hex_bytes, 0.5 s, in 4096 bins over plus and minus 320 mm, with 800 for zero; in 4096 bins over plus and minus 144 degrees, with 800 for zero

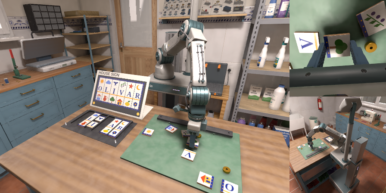R 203 491 554, 0 100 0, 43 0 90, 49. Base. Camera 531, -1 43 90, 100 3 0

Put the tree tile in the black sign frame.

A5977C73F800800800A59800800800
